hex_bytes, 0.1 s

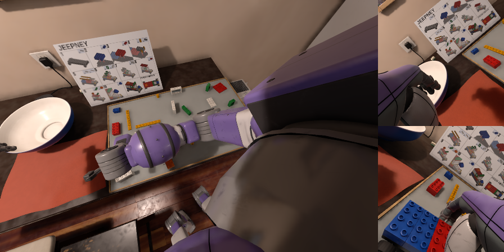R -254 523 165, -3 100 -1, -41 0 91, 57, tips 15 10 124, 23 82 125, 6 82 124, -10 43 56. L -524 358 66, 0 100 0, 19 0 -98, 96, tips 15 12 123, 21 -106 124, 4 -106 125, -13 -107 122. Base. Head -41 61. Camera 580, 0 87 49, 100 0 0

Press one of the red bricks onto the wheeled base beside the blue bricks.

8008008008008008008FB800800800800800800800800800800800800800800800800800800000800800800800800800800800800800800800800800800800800
